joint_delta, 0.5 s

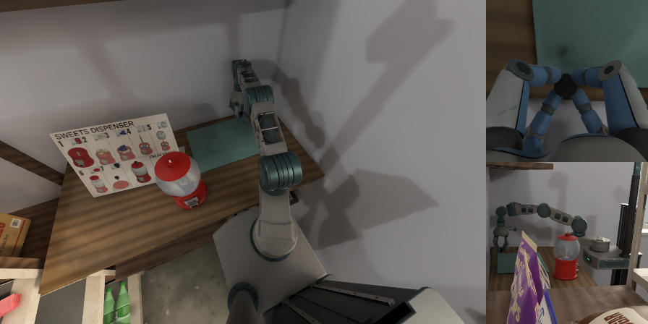R joints 27 -18 63 39 0 78 -57, 740 -160 60, 0 0 -100, 67 74 0, 25, tips 0 -24 157, 21 0 157, 0 21 157, -24 0 157. Torso joints 586. Base. Camera 7 136 706, 51 -22 -83, -39 -92 0

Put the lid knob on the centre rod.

R621260262765498474354485t500513494i481500490m500479489r520500490 B500500500
